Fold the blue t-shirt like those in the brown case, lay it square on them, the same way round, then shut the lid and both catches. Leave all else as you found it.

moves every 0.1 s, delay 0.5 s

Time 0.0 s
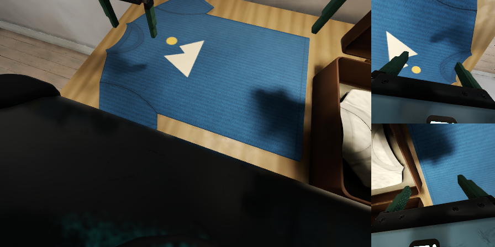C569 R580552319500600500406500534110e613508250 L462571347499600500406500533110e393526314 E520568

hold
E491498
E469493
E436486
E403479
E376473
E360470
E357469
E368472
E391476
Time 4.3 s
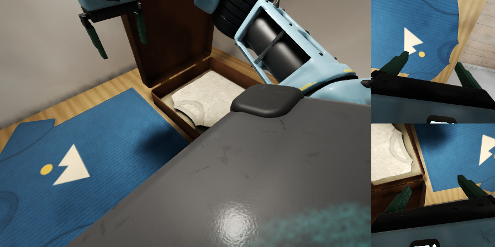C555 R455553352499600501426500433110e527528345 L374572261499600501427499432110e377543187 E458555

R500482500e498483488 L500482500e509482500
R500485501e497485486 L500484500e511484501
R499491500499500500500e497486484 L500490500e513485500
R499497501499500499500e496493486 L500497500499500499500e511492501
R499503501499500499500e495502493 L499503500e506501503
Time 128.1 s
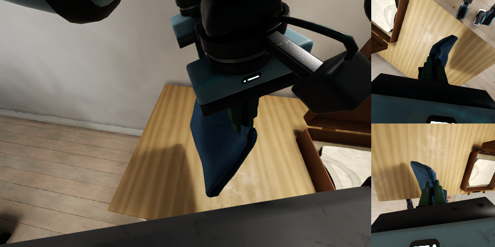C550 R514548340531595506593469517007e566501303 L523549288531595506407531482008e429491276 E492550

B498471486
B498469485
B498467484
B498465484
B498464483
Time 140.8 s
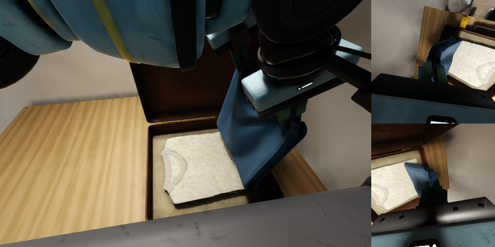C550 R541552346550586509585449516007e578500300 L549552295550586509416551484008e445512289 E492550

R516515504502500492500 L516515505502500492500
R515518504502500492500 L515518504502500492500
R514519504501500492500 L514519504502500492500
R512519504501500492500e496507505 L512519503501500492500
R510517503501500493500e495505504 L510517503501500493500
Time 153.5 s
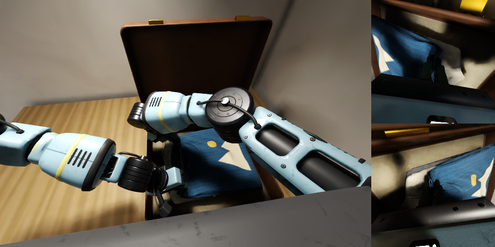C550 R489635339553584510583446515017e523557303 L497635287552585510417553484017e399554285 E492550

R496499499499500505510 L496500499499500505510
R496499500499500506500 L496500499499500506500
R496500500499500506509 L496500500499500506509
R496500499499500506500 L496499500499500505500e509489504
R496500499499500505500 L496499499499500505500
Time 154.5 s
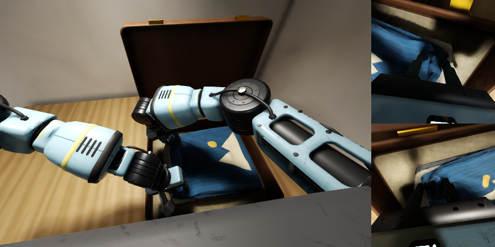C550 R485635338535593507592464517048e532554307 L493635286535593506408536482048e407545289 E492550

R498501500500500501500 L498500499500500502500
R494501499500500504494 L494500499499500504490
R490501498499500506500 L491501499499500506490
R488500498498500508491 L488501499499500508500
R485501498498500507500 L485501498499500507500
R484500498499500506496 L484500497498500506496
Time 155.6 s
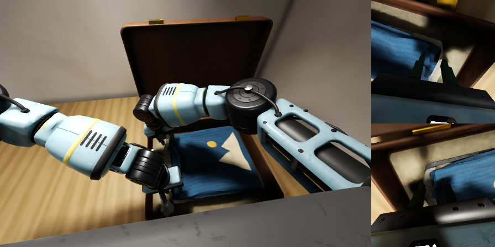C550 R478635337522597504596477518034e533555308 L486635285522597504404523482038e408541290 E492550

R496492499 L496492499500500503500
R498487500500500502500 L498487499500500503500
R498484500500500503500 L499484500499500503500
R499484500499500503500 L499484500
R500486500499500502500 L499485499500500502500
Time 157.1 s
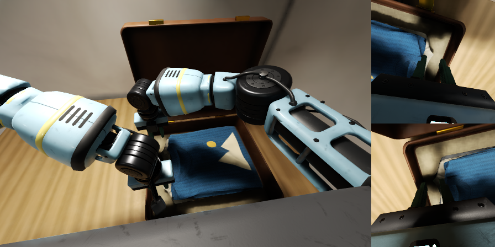C550 R470620335505600501598495518030e538546310 L478620284505600501402505481030e410524288 E492550

R503491500 L502491499
R502494500 L502494499500500501500
L501497500
hold
R500500500
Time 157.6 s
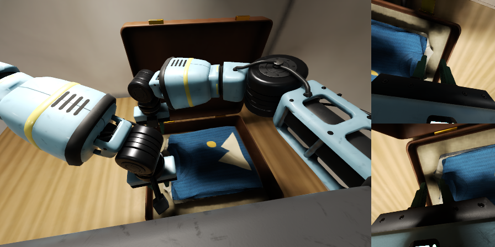C550 R471613334501600500598499518030e543543312 L480613283501600500402501481030e412520287 E492550

hold
R500499500 L499500500499500500500
R501497499 L496498499498499498500
R503494499500500500497 L492496498498498495504
R505489498501500501500 L487494497496496492500
R506485497502500501500e511485501 L483492497494495489506
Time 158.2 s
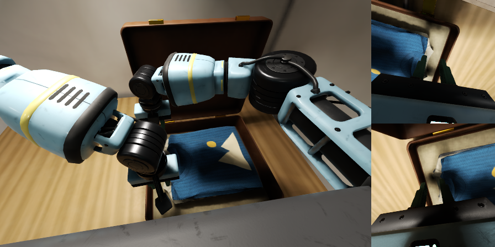C550 R472611334500600500598500518030e544542312 L480611283500600501402500481030e412518287 E492550

R507482496502500500500e510484501 L481489497494494488500
R509481496502500500496 L479488498493493487504e452508470
R510481495 L479488499493494487500
R510480496502501500500 L480486502493494487503
R510482494 L481487502492493486500
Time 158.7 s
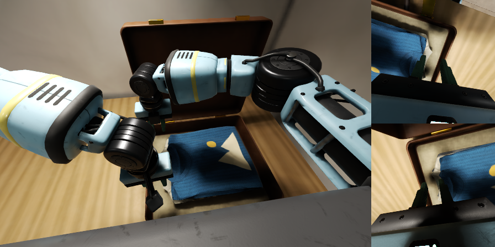C550 R474607333499600501598500518027e547538313 L476609282509599496403508477037e398521281 E492550

R511480495502500500496 L482486503493493486503
R511480495502500500500 L483486504493494487500
R512480495 L484485505493494487503
R512480495501500500500 L485485506493493487500
R513480495502500500495e514485497 L486485507493493487504
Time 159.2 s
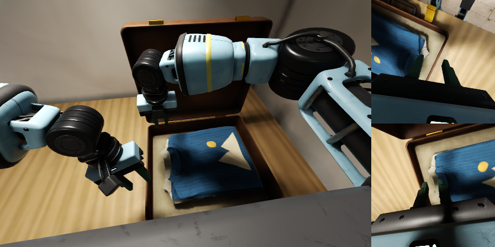C550 R478597331499600505599500517023e554531313 L465602281535593486411527463044e374527263 E492550

R513479495502501500500e515484496 L488484508493494487500
R513479495502501500500e514486496 L490483509492494486503
R513479495502500501500e515488496 L492483510492493486500
R513480495502500500496e514489496 L493484510493493487503
R514478495502500500500e514487495 L495483512493494487500e496505492
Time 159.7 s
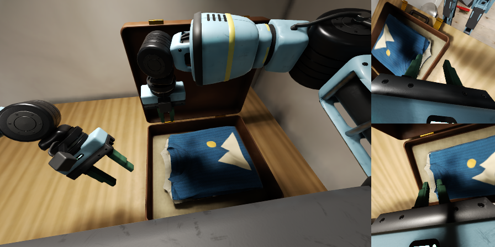C550 R485586328499600508599500517014e562524312 L456594284559578481426543448054e363536247 E492550

R514479494502500500500e515488494 L497482513493494487500e498504496
R514477495503500501500e515486493 L498482515492492490500e501501501
R515480495503500500500 L498485517489491493503
R515477495504500500500 L499482522489491494500e502504506
R516478494504500501503 L498483525489491495500e504510510
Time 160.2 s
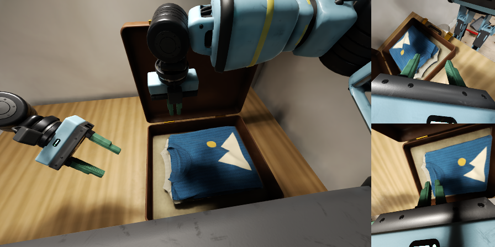C550 R492574325498599513599500516010e570517309 L451584289579558480446551433060e360540240 E492550

R517478495505500501500 L497482529489491495500e505512512
R517477495505500500497 L496482533489491494503e506512514
R517477494504500500500 L496482537488490494500e508514517
R517477494504500501500 L495481540489491495500e510516519
R518476494505500501500 L495481543489491495500e513516522
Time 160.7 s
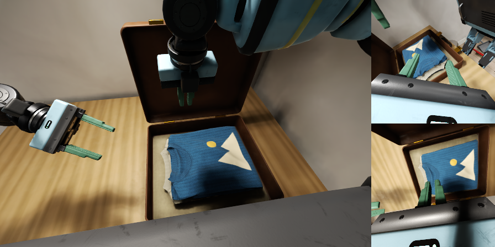C550 R500562322497598519599500516010e580510305 L450575299590541485465545418063e361542243 E492550

R519477494505500500500 L495482545489490495503e516516524
R520477494504500500500 L494480547489490494500e519516526
R520476494504500501494 L494480550489490494500e523514530
R521476494504500501500 L494481552489491495500e528512533
R521475493505500500500 L494480553489491495500e533507535
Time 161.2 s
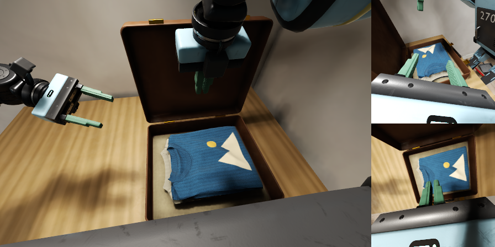C550 R510549319495596528599500516006e590505299 L447565319595529493484528405066e366550253 E492550

R520477493504501500500 L494481551490491495500e536502534
R517479494504501501500 L495483547491491496503e538496533
R513485496503500500500 L496487538493493497500
R509490497 L498490527495495498500
R504495499501500500500 L499495514
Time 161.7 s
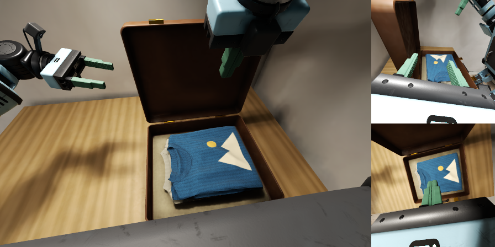C550 R521536316494593536599500516000e600501292 L444554346598519505503508400069e380556270 E492550

R501498500 L500498504500499500500
hold
hold
L502499499
L505498498500500500496
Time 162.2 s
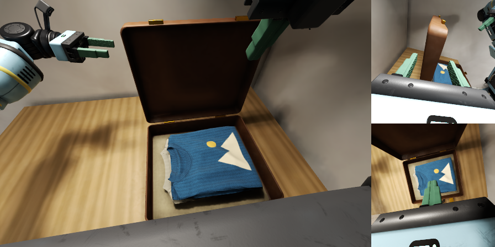C550 R528528313493591541599500516000e605500288 L441547366598514514516493401072e394552282 E492550

L509497498
L511497498500500500494
L513497499
L514498500
L515499501
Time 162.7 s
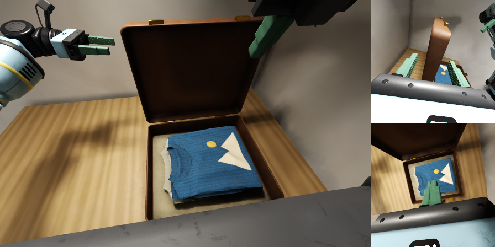C550 R528528313493591542599500516000e605500288 L442547366598514515516493402072e394553282 E492550

L515500502501500500497
L514500502
L513500502500500500500
L510500502
L507500501
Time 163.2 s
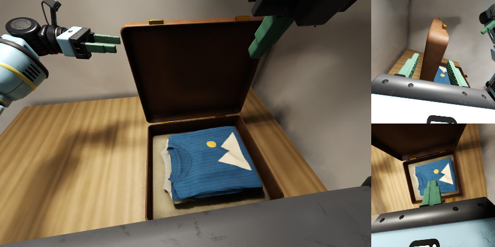C550 R528528313493591542599500516000e605500288 L449546366598514515516493402066e394554282 E492550

hold
L501500500
hold
hold
L500500500500500500494
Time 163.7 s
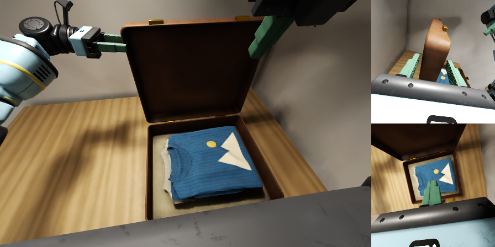C550 R528528313493591542599500516000e605500288 L455546367598514515516494401063e397555283 E492550

hold
hold
hold
L500500500500500500495
hold
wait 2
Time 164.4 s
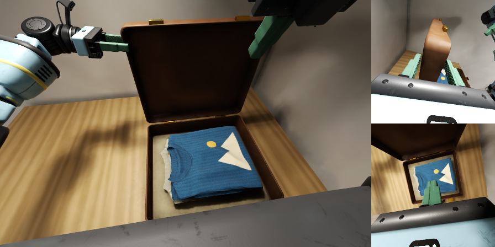C550 R528528313493591542599500516000e605500288 L456546367598514515516494401057e397555283 E492550

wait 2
L501499497501500500500
L501499492503500500500
L503499486504500501500
L503499483505500501500
L504499480507500501500
L504499479508500501500e481507484
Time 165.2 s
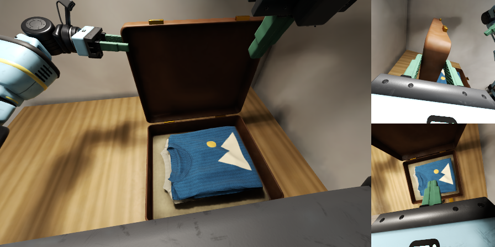C550 R528528313493591542599500516000e605500288 L456546367598514515516494401052e396555283 E492550

L504500478507501501500
L504500478507501501500
L503501478507500501500
L503502479507500501500
L503503479507500501500
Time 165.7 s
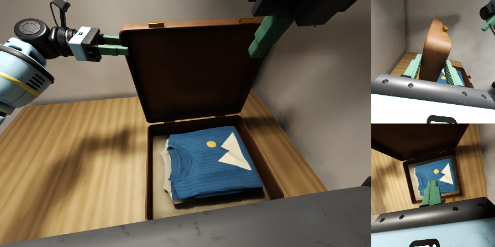C550 R528528313493591542599500516000e605500288 L458545358598514517516504401052e387560276 E492550

L503503478508500501500
L503503479508500501500
L503504479507501501500
L503504479507501501500
L503505479507500502500
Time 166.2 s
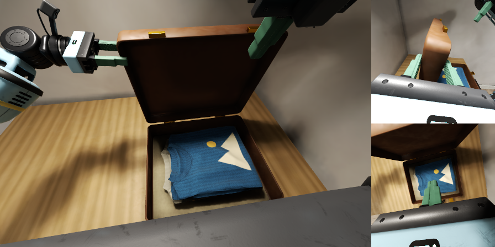C550 R528528313493591542599500516000e605500288 L460546347597514519516518403052e379564267 E492550

L503506480507500502500
L503507480507500501500e490503485
L503508480507500501500e490503484
L503508480507500501500e491504484
L503508480508501501500
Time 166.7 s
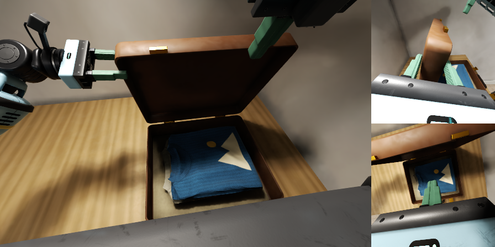C550 R528528313493591542599500516000e605500288 L461548335597513520515532406052e374568259 E492550

L503509481508501501500
L503509481507500501500
L503510481507500501500
L503510482507500501500
L503511482507500501500
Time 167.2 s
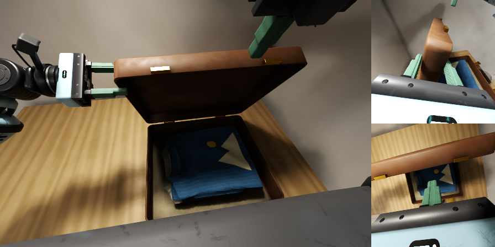C550 R528528313493591542599500516000e605500288 L463552322597512522514546413052e369570250 E492550

L503512482507500501500
L503512483507500501500
L503513483508500502500
L502513483508500502500
L502514484507500501500
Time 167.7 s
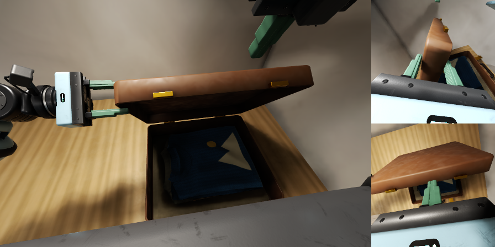C550 R528527313493591542599500516000e605500288 L465557313596511524513557419052e366572241 E492550

L502514484507500501500
L502513486507500501500
L502512487506501501500
L502510490504501501500
L501507494503500500500
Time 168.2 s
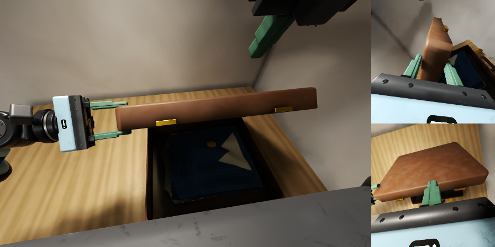C550 R528527313493591542599500516000e605500288 L466563303596510526512568428052e363575232 E492550

L500504497502500500500
hold
hold
hold
L500502499501500500500
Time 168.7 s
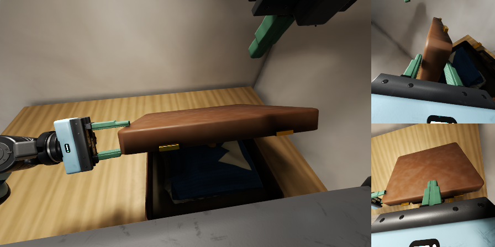C550 R528527313493591542599500516000e605500288 L468570296596509526510576436052e363577226 E492550

L500505496502500500500
L500509493504500501500
L501511490505500501500e498500489
L501513489506500501500
L501515488506500501500
L501515488506500501500
